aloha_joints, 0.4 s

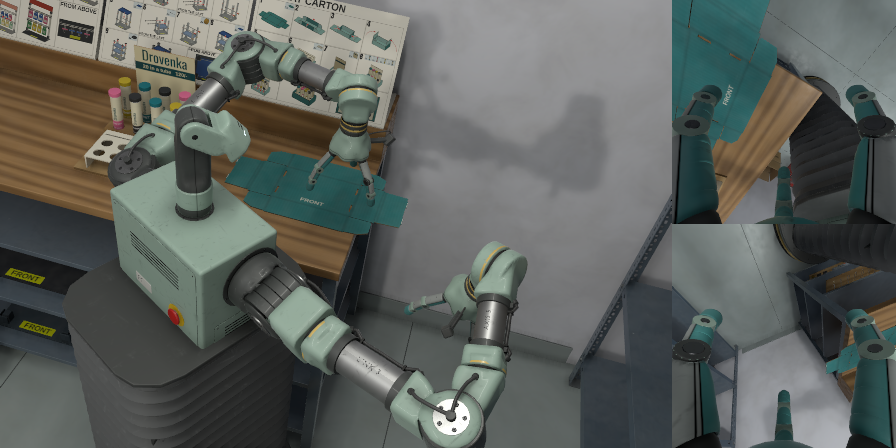R joints 23 94 -1 121 -100 108 106, 338 -395 178, 15 31 -94, 28 90 35, 142, tips 0 -82 147, 71 41 147, -71 41 147. L joints 112 15 -92 96 -105 112 -46, 453 12 194, 0 0 -100, 0 -100 0, 142, tips 0 82 147, 71 -41 147, -71 -41 147. Torso joints 317. Base. Camera -535 -798 1232, 57 47 -68, 71 -70 11
[1.949, 0.266, -1.606, 1.673, -1.838, 1.949, -0.801, 1.00, 0.000, 0.082, 0.147, 0.071, -0.041, 0.147, -0.071, -0.041, 0.147, 0.401, 1.635, -0.021, 2.104, -1.740, 1.891, 1.858, 1.00, 0.000, -0.082, 0.147, 0.071, 0.041, 0.147, -0.071, 0.041, 0.147, 0.317, 0.000, 0.000, 0.000]

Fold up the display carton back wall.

[1.942, 0.267, -1.607, 1.678, -1.842, 1.944, -0.795, 1.00, 0.000, 0.082, 0.147, 0.071, -0.041, 0.147, -0.071, -0.041, 0.147, 0.655, 1.354, -0.176, 2.181, -1.856, 1.986, 1.952, 1.00, 0.000, -0.082, 0.147, 0.071, 0.041, 0.147, -0.071, 0.041, 0.147, 0.320, 0.000, 0.000, 0.000]
